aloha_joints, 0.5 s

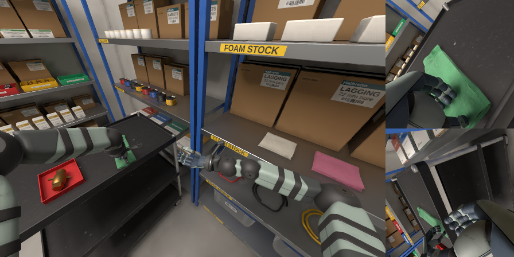R joints 76 46 97 113 14 8 72, 542 20 955, 37 85 37, 31 27 -91, 44, tips 12 11 105, 18 68 105, 4 68 105, -10 68 102. L joints 133 24 25 95 47 2 6, 590 307 867, 1 1 -100, -83 -55 -2, 30, tips 12 -18 104, 18 -61 105, 3 -61 105, -11 -61 102. Torso joints 615. Head -3 36. Camera 142 -5 1364, 81 -4 -58, -5 -100 0
[2.330, 0.413, 0.433, 1.656, 0.822, 0.039, 0.099, 0.37, 0.012, -0.018, 0.104, 0.018, -0.061, 0.105, 0.003, -0.061, 0.105, -0.011, -0.061, 0.102, 1.329, 0.805, 1.695, 1.964, 0.250, 0.141, 1.254, 0.55, 0.012, 0.011, 0.105, 0.018, 0.068, 0.105, 0.004, 0.068, 0.105, -0.010, 0.068, 0.102, 0.615, -0.052, 0.620]

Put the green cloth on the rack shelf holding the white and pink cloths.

[2.313, 0.411, 0.431, 1.650, 0.815, 0.048, 0.102, 0.37, 0.012, -0.018, 0.104, 0.018, -0.061, 0.105, 0.003, -0.060, 0.105, -0.011, -0.059, 0.102, 1.329, 0.803, 1.695, 1.960, 0.251, 0.138, 1.254, 0.55, 0.012, 0.011, 0.105, 0.018, 0.068, 0.105, 0.004, 0.068, 0.105, -0.010, 0.069, 0.102, 0.614, -0.051, 0.620]
